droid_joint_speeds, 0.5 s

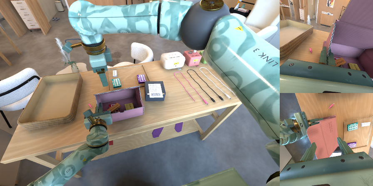R joints 110 1 -102 66 134 -100 2, 537 25 273, 10 0 -100, 99 4 10, 70. L joints 26 21 -60 102 -28 -72 99, 534 87 99, 98 0 -19, 0 -100 -1, 2. Torso joints 362. Base. Head -15 47. Camera 134 -22 579, 66 -17 -73, -26 -97 0

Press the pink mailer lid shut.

[-0.02, 0.14, -0.01, 0.23, -0.06, 0.06, 0.05, 0.36, 0.00, 0.00, 0.00, 0.00, 0.00, 0.00, 0.00, 1.00, 0.000, 0.000, 0.000, 0.000, 0.00, 0.00]
